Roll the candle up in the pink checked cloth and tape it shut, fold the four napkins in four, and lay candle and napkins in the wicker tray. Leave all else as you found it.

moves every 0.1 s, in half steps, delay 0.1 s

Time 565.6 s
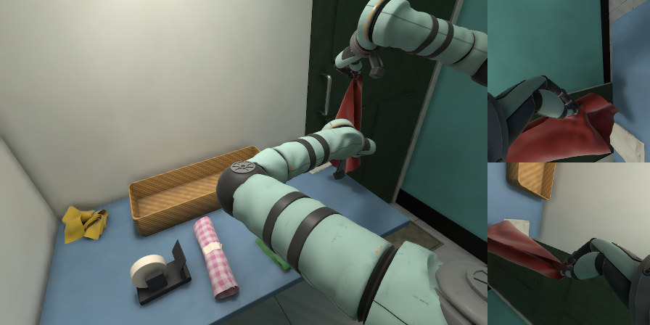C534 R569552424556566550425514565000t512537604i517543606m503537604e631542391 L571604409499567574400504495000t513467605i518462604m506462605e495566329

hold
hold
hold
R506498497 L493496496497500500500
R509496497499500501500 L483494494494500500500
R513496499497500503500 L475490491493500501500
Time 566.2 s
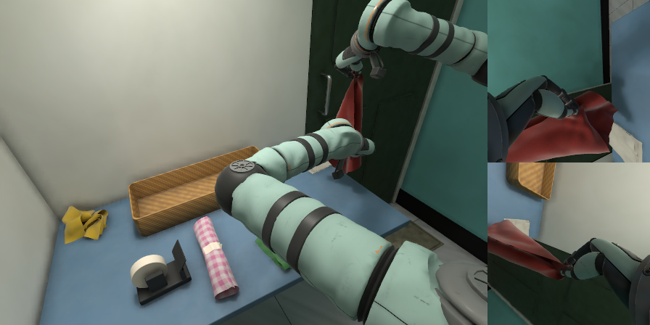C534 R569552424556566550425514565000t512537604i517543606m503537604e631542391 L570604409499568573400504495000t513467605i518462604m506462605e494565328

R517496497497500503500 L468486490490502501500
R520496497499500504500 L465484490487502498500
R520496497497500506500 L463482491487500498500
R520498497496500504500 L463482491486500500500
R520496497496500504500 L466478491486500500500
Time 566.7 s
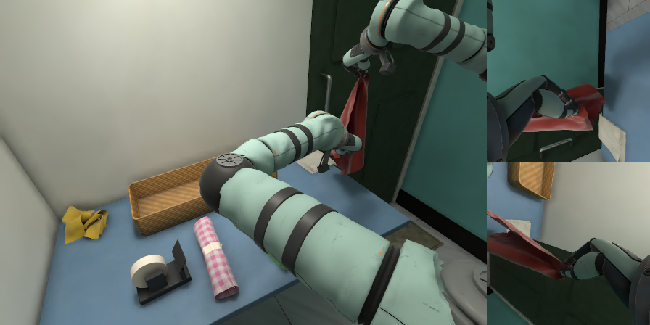C534 R574552424553570548424513564000t512536604i517543606m503537604e636542392 L560601406500575566400504495000t513467605i518462604m506462605e490559324

R518496496497500506500 L466476491486500500500
R517498495497500506500 L468476492484500501500
R518500493496500504500 L468472492484500501500
R518502493496500507500 L470468492484502501500
R517504492496500507500 L472466494484502501500
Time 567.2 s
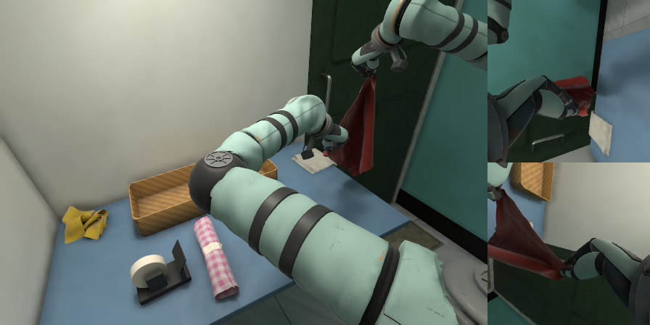C534 R578553423549574546424511563000t512536604i517543606m503537604e642542393 L551595404500584554400503495000t513467605i518462604m506462605e487556321

R520504492496500507500 L473464492484500501500
R521506488494500508500 L475464491484500501500
R521508485494500508500 L479462490484500501500
R524510482493500510500 L483458488482500501500e511468506
R527514479491500511500 L486454486482500501500
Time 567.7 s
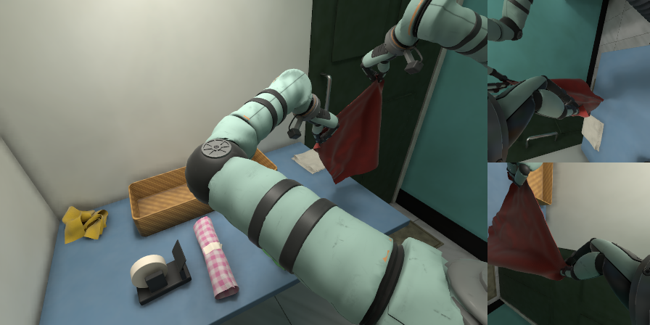C534 R583555420543580543422508563000t512536604i517543606m503537604e650544394 L544585402500591541400502495000t512467605i518462604m506462605e487550320

R529520475490500510500 L489456486482500501500
R526520472490500510500 L493458484482500501500
R525520471493500510500e533520499 L499466484484500501500
R523518469494498508500e530522499 L503474486487500501500e513492510
R520516469496498507500e528516498 L507480482487500501500e510504510
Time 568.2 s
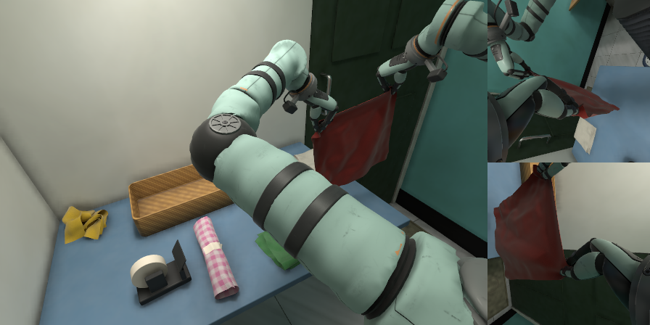C534 R590562413534587537421505562000t512536604i517543606m503537604e661548394 L542575398499597526400500495000t512467605i518462604m506462605e490542321

R519516468496500507500e527512496 L509482478486500500500e507508510
R519516465496500507500 L510482476489500500500e504510507
R520516464496500507500 L512486472490500498500e501504504
R519514465496500507500 L513488471490502498500
R519514465496500504500 L516490468492502500500e497502497
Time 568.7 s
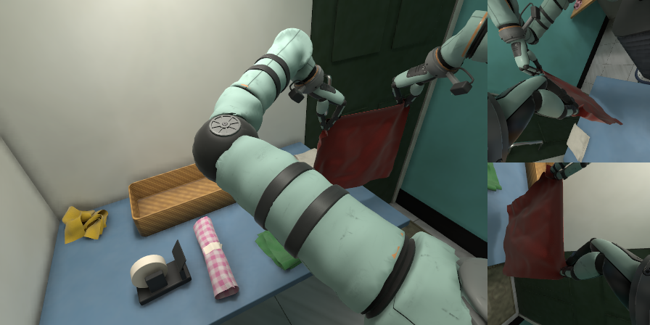C534 R595567404527590534421501561000t512536604i517544606m503537604e669550392 L544571391500599515400501496000t512467605i518462604m506462606e491543322

R520514464497500503500 L516492468493500501500i498513494e496508499
R520512464497500503500 L515496469494502500500e494510497
R519510465496500501500 L515500466496502499500
R518510464496500501500 L515504463496502499500
R518508464496500501500 L516510462494502500500
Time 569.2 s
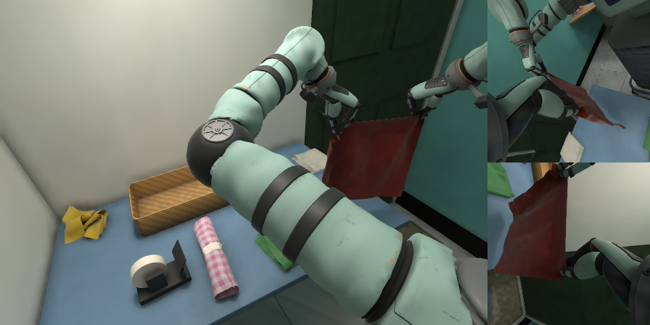C534 R601572395524592531420500560000t512536604i517544606m503537605e676550390 L549571382500600509400500497000t512467605i518462604m506462606e489543320

R518506466 L516512465
R515504472 L515510472
R509502480499500501500 L510506479
R504500487 L504504487
L500500494
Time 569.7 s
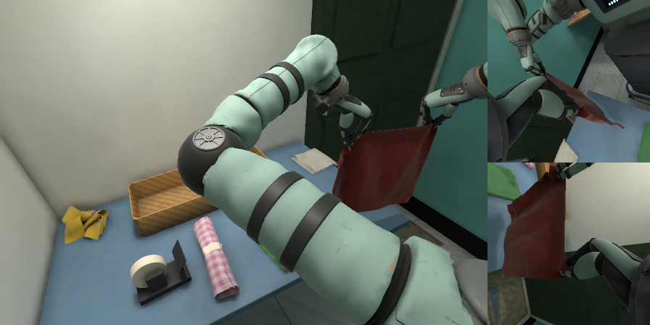C534 R604574388522593530420500561000t512536604i517544606m503537605e680547388 L553574375500600508400500498000t512467605i518462604m506462606e486544318

hold
hold
hold
hold
hold
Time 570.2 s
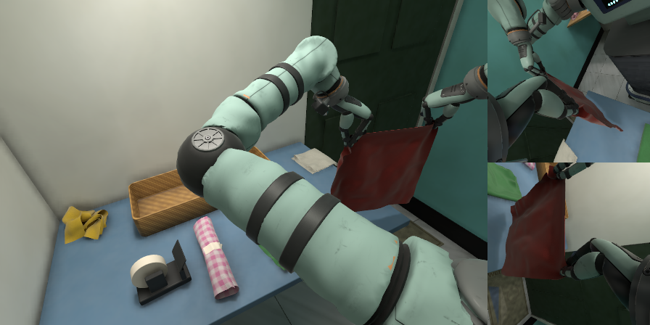C534 R604574387523593530420500561000t512536604i517544606m503537605e680547388 L553574375500600507400500498000t512467605i518462604m506462606e486544318

hold
hold
hold
hold
hold
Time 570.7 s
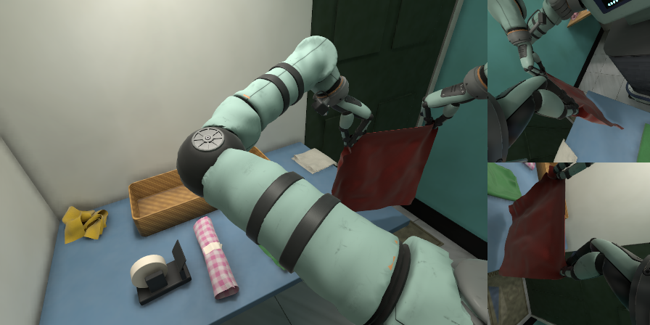C534 R604574387523593530420500561000t512536604i517544606m503537605e680547388 L553574375500600507400500498000t512467605i518462604m506462606e486544318

hold
hold
hold
hold
hold
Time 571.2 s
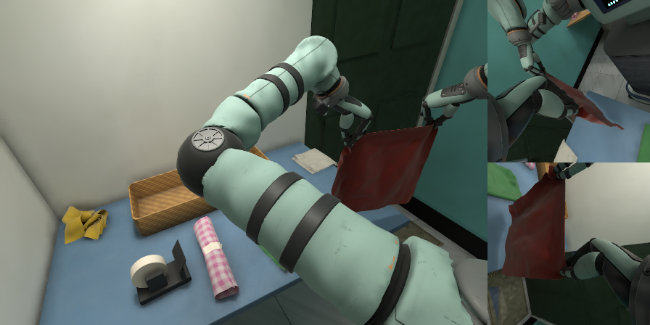C534 R604574387523593530420500561000t512536604i517544606m503537605e680547388 L553574375500600507400500498000t512467605i518462604m506462606e486544318

hold
hold
hold
hold
hold
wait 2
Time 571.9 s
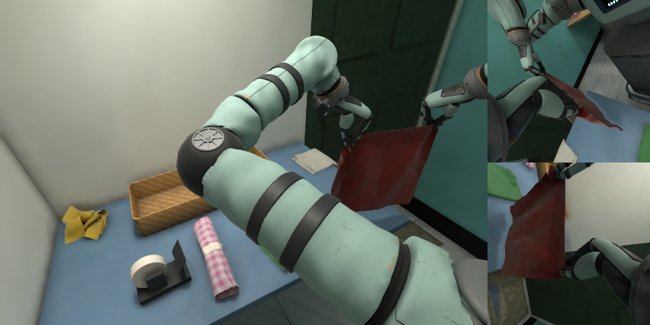C534 R604574387523593530420500561000t512536604i517544606m503537605e680547388 L553574375500600507400500498000t512467605i518462604m506462606e486544318

hold
hold
hold
R500498497
R494502494 L494502494
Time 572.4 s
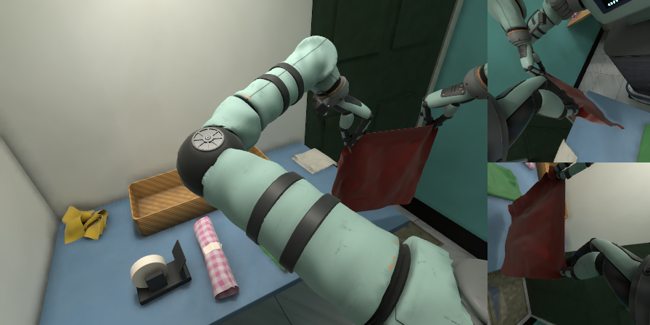C534 R604574387523593530420500561000t512536604i517544606m503537605e680547388 L553574375500600507400500498000t512467605i518462604m506462606e486544318

R487506493 L487506493
R480510488 L482510493
R479514487 L477514494
R480516488 L477518497500498500500
R486516491e479522512 L483518500
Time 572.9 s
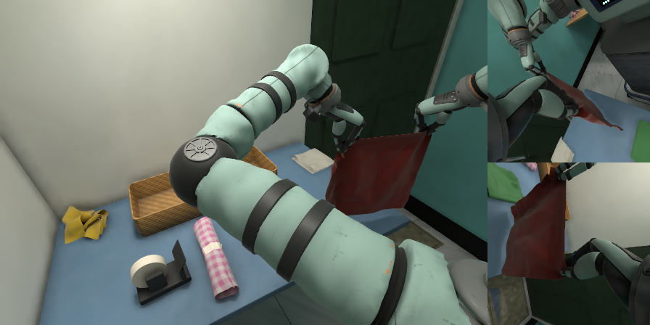C534 R600577385523593530420500561000t512536604i517544606m503537605e675548390 L548578374500600507400500498000t512467605i518462604m506462606e484546315

R494518497e489528508 L491518506500498500500
R498518507 L496518513
R500518517 L498516518500498500500
R500518523 L498516521500496500500
R498512524 L497514523
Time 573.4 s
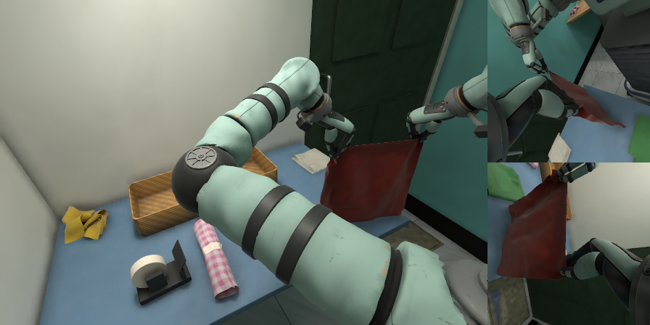C534 R598583388523593530420500561000t512536604i517544606m503537605e673554392 L546583378500600507400500496000t512467605i518462604m506462606e483550316

R495508524 L497508523
R497506525 L495504524501498501500
R498504527 L497504525
R498502527 L497502525503498500500
R498502527 L495502527
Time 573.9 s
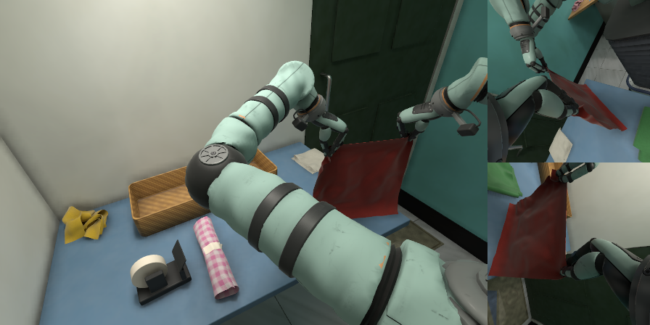C534 R597586396523593529420500561000t512536604i517544606m503537605e674560392 L545586385500600507400500495000t512467605i518462604m506462606e487552320

R497502525 L495502527503498500500
R495504527 L497504525503496500500
R497504528 L495504527
R498504527 L495504527503498500500
R498502527 L497502525504498501500e517500514
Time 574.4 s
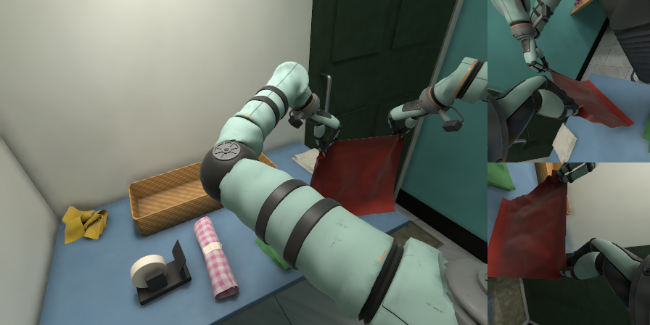C534 R596588404523593529420500561000t512536604i517544606m503537605e675564392 L544588394500600509400501493000t512467605i518462604m506462606e491554325

R497502525e494524500 L495504524504498501500e517500514
R497504525500502500500 L495504524503498500500
R497506528 L495506524503496500500
R495504527 L497506525
R497504525 L495506524504498501500
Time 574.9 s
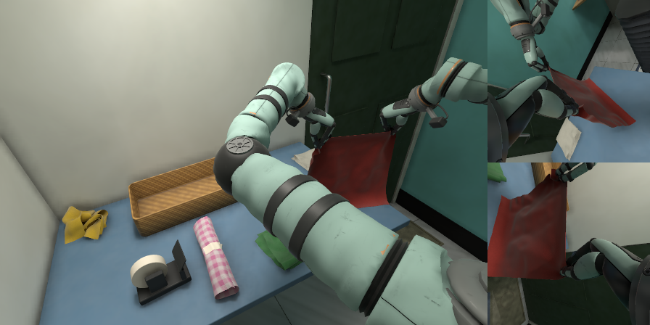C534 R595590412523593529421501561000t512536604i517544606m503537605e674569392 L543590402499599511400500491000t512467605i518462604m506462606e495555329

R498506524503502500500 L495506524504498501500
R498508524 L497506523503496500500
R497508525 L497508523503496500500
R495508524500502500500 L497510523504496501500
R497510523 L495510521503496503500
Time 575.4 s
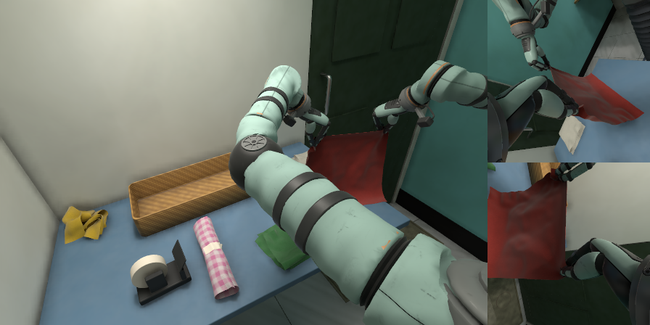C534 R594593419524593529422500562000t512536604i517544606m503537605e673572392 L542593409499599513401500488000t512467605i518462604m506462606e500557333

R498510521 L495510518503498503500
R500508517 L497508514503498503500
R500504511 L498504510
hold
hold
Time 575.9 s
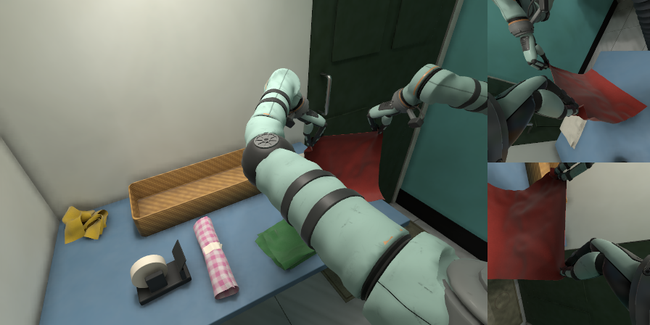C534 R593596424524593529422501563000t512536604i517543606m503537605e672575391 L541596414497599514401499487000t512467605i518462604m506461606e505558336

L499496496
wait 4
R500500500500502500500 L499502499503498500500
R500506506501502501500 L497506503504496501500
R498512510501504501500 L497512506506494503500
R498516513501504501500 L498516507507494504500
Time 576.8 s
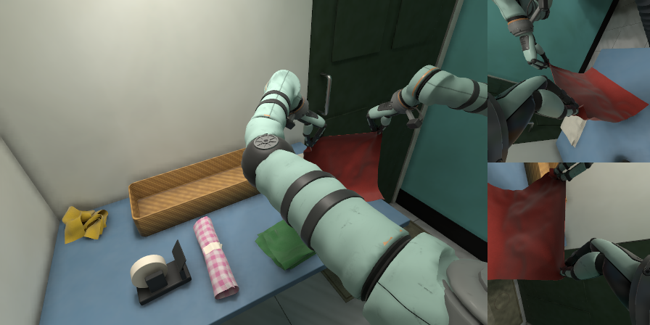C534 R593597425524593529423500563000t512536604i517543606m503537605e671576391 L541597415496599516401498485000t512467605i518462604m506461606e505559336

R500520514503502503500 L497520508507492504500
R498520516503502503500 L496520510507492504500
R498520516 L498520510507494504500
R498522513503502503500 L498522510507494504500
R500522514 L496524510507494504500
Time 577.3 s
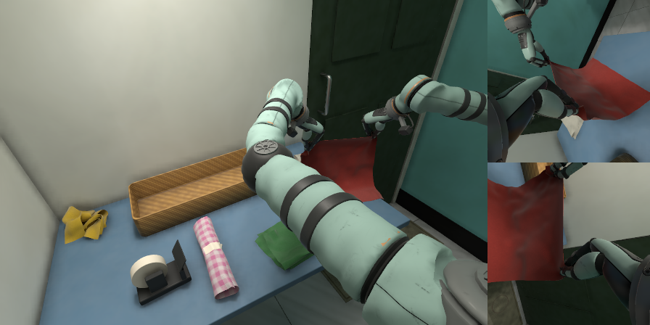C534 R592603430523593529424498565000t512536604i517543606m503537605e671580391 L540603419491597521402495479000t512467605i518462604m506461606e505562336

R500522514504500501500 L496522510507494504500
R498522513 L497522508507494504500e506506503
R500522511503500503500 L496524507506494506500
R500524508504500504500 L496524504507496507500
R501526507506500506500 L497524503507496507500
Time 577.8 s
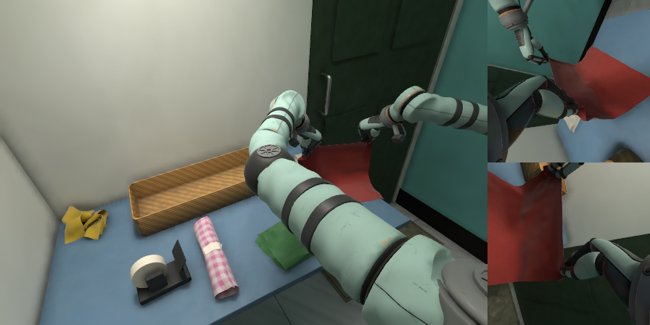C534 R591610434521593531425494566000t512536604i517543606m503537605e671585389 L540611423485595526404492474000t512467605i518462604m506461606e506564337

R501524501506500506500 L499522499507496510500
R503518494507500507500 L500520492508496511500
R505514482508500509500 L500516480508496511500
R508512470508500509500 L502512470507498513500
R508510468508500509500 L503510466507498513500
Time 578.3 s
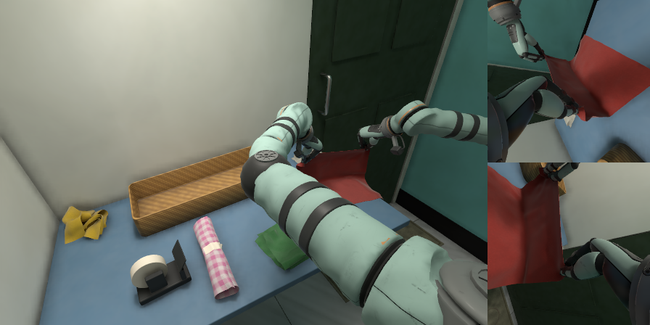C534 R591617434515592537425486565000t512536604i517543606m503537605e674590386 L539617422475592532406485470000t512466605i518462604m506461606e503565335

R508510468508500509500 L502510468508498511500
R508512470507500507500 L502512470507498513500
R508514473506500506500 L502516473504500513500
R506514475506500506500 L500516475504500510500
R506516475506500506500 L500516475504498510500
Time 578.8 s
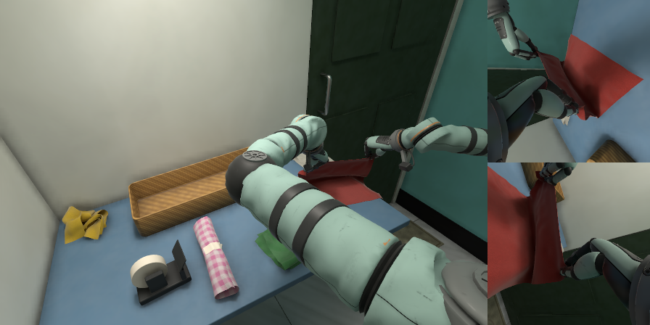C534 R593621426508590543427476564000t512536604i517543606m503537605e680596382 L540621415464586537409475468000t512466605i518462604m506461606e498563332

R508516473506500506500 L500516475503498511500e499492499
R508514473506500506500 L500516475503500511500e499492499
R506516475504500504500 L502516476504500510500
R505518476504500504500 L502518476504500510500
R506518477506500506500 L500520477504500510500
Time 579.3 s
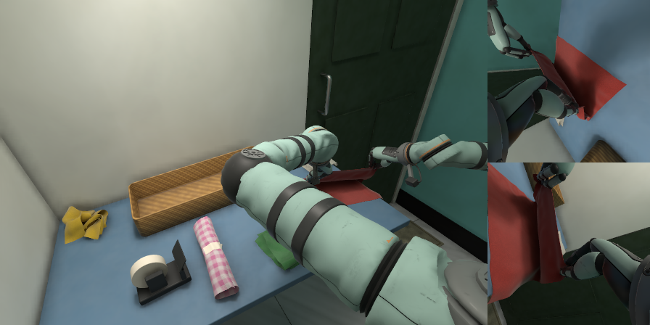C534 R594626419503588547428469562000t512536604i517543606m503537604e683601377 L541626409456580540411468467000t512466605i518462604m506461606e497561330

R506518477506500506500 L500520477504500510500
R506520477506500506500 L500518477505500511500
R506520477506500506500 L500520480505500511500
R506520480506500506500 L500522480504500510500
R505520482504500504500 L500520480503500509500
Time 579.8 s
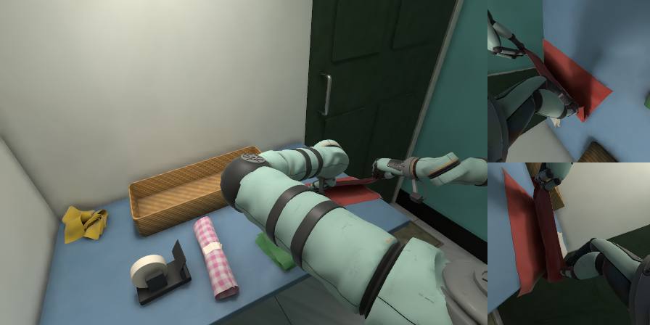C534 R595632414498586551430462561000t512536604i517543606m503537604e686607371 L542632404448573544415460466000t512466605i518462604m506461606e496564330

R504516485504500501500 L499516484503500506500
R503510489504500501500 L499512487503500506500
R502504493
hold
hold
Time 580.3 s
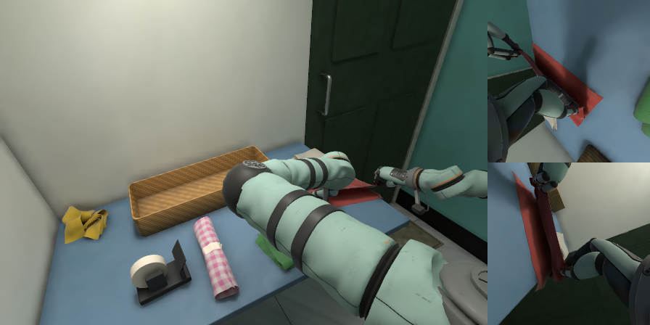C534 R595636410495584554431458560000t512536604i517543606m503537604e688610367 L542636401444569546417456465000t512466605i518462604m506461606e497567330

R503500497 L496500496
R503504494501500501500 L497504494501498501500
R502508493 L496508493
R503510492503500503500 L497510491501498504500
R503512492 L497510491501498504500
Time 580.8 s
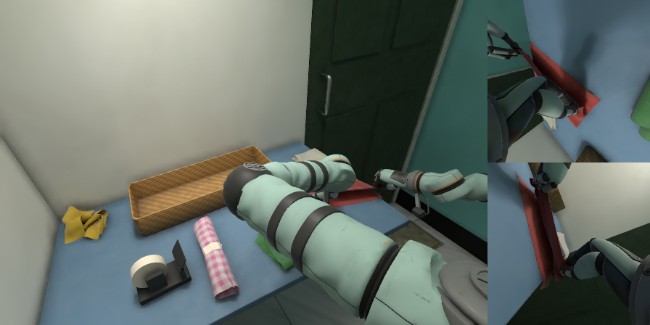C534 R595638409494584554432457559000t512536604i517543606m503537604e688611366 L542638401443568546418455464000t512466605i518462604m506461606e497568330

R503512492501500501500 L497510491501498504500
R504510493501500501500 L497508491
R503506494 L496506493501498501500
R503502497
hold
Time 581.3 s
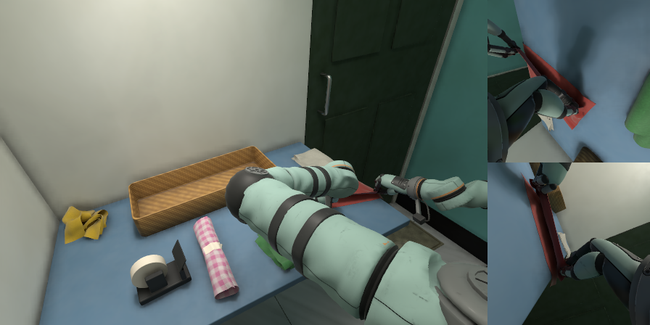C534 R595641408493583555433455559000t512536604i517543606m503537604e689613363 L542641399440566546420453463000t512466605i518462604m506461606e497570330

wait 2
R501498499503500500500t503520491m501495497
Rt502513494i500490495m500500498 Lt502485494i499506497m498503497
Rt501499498i501502499m500510500 Lt501499498i500492501m498493499
Rt500489500i500510500m499517502 Lt501509500i501486502m498486500
Rt499486500i499511499m500516501 Lt501511500i500484501m499487500
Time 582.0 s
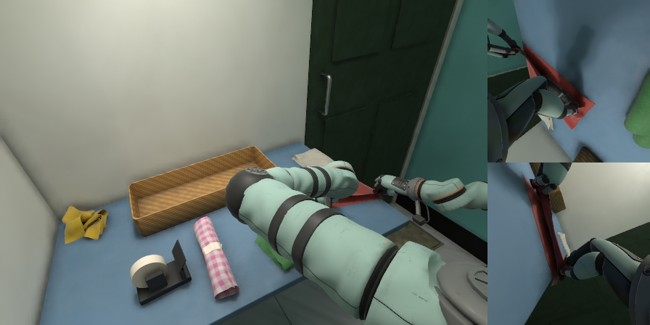C534 R596641408493582556433454558000t513537604i518544606m503540604e689613362 L542641399440566546420453463000t512466605i518460605m504458606e497570330

R501496499t499486501i499511500m500512501 Lt501511500i499487500m499489500
Rt500494501i500505500m500504500 L501496496t500505500i499494500m500496500
Ri500501500 Li500499500
Rm500499500
Rt500501500
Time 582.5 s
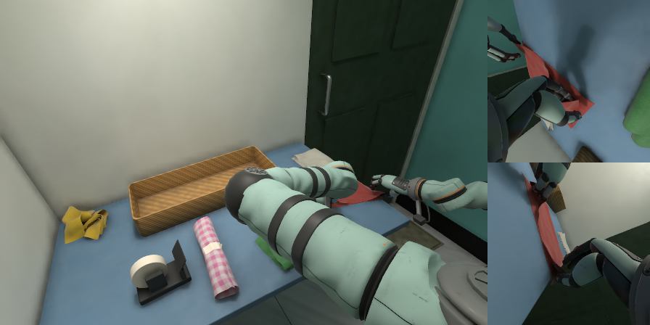C534 R596641408493582556433454558020t513523605i518555605m503556605e689613362 L542641399440566546420453463019t513477604i518445606m504445605e497570330

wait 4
R499496499
hold
hold
R503496492499500499500 L500496492
R507492485499498499500 L503494483
R513490479496494499500 L503492475
R516490476494492497500 L505490470
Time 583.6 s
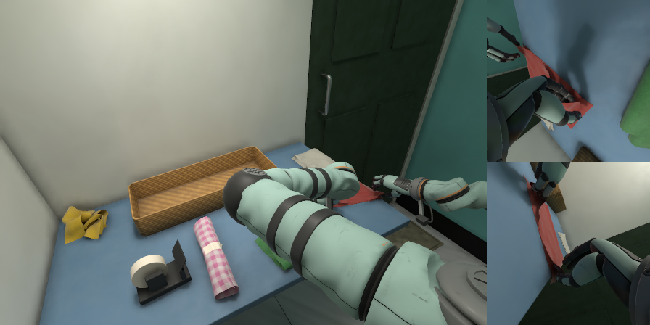C534 R597641406493583555432456558019t513524605i518555605m503555605e690613362 L542640397440566546420453463019t513477605i518445606m504445605e496570330

R517490480496492496500e522474509 L503488472
R516490488496490496500 L502488473
R513490496494488497500 L499486479
R511488503493488496500 L495482483499498499500e493482496
R513488504493486496500 L493480484497494494500
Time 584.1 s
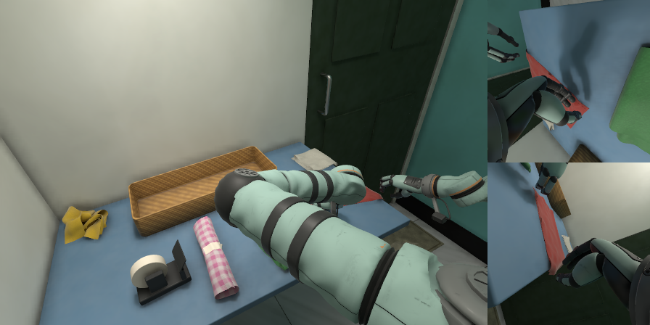C534 R601639403491586550425461553019t513524605i518555605m503555605e697605364 L543637390440566546420454463019t513477605i518445606m504445605e493568327

R514488506493484496500 L493478484496492493500
R514490509492482494500 L492476486494492491500
R515492510492480494500 L490474484495490489500
R517492512492480494500 L489470486496488487500
R517490514490478493500 L487466487495486486500
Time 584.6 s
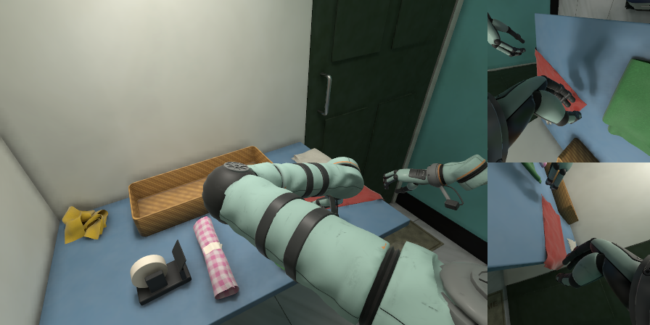C534 R605637406487590542415469542019t513524605i518555605m503555605e702590368 L541632386443573538419459458019t513477605i518445606m504445605e490563324

R518490516492476491500 L486464488493486484500
R520492517492476491500 L485464490493486482500
R519494520489476491500 L485464490492484480500
R517492520490476490500 L485464490493484482500
R512492516493480493500 L487470493496488484500
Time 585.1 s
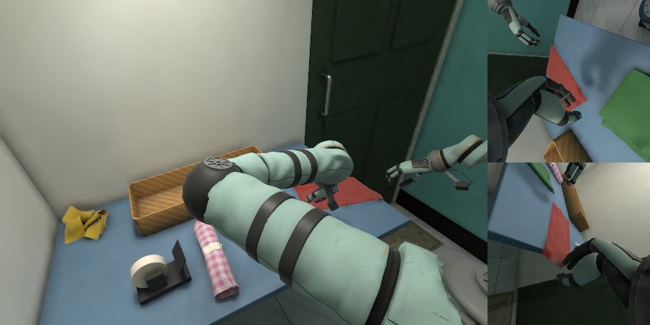C534 R610636411487594530405479523019t513524605i518555605m503555605e704572373 L537623383452584526420470449019t513477605i518445606m504445605e485557319

R510494513496486496500 L489478494496492487500
R506494506 L493486496
R503496500499498499500 L499494499500498497500
R500498497
L500498497
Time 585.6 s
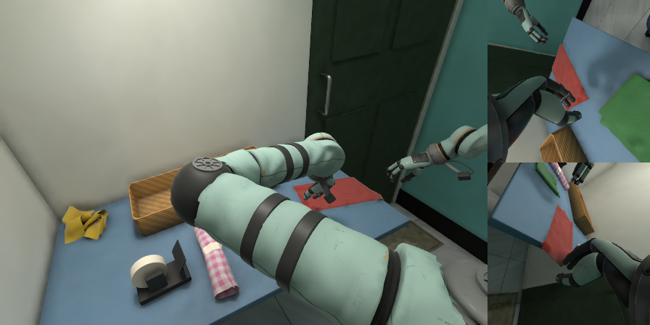C534 R612635414487596526403482516019t513524605i518555605m503555605e701563376 L535619383457588521421475445019t513477605i518445606m504445605e482554315

hold
hold
hold
R499498496 L497498497
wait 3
R501498499500498500500t500495500i500505500m500505500 L490490493499496499500t500505500i500495500m500495500
